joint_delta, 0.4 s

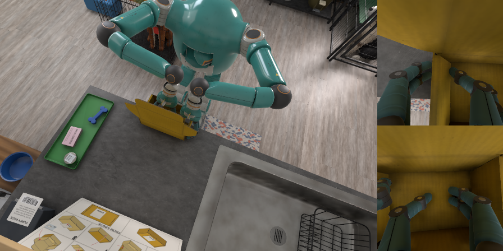R joints 124 44 -82 105 -101 87 -3, 530 -23 22, 39 -8 -92, 1 -100 9, 31, tips 0 -24 146, 12 24 146, -12 24 147. L joints 114 60 -75 114 -110 83 -8, 560 101 27, 49 0 -87, 0 -100 0, 33, tips 0 26 146, 12 -24 147, -12 -24 147. Torso joints 392. Base. Camera 862 175 829, -39 -8 -92, -37 92 8

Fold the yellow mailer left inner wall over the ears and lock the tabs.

R501501500501500500500511t500492502i500500500m500505502 L501501500501500500500498t500498499i500501500m500500500 B500500500
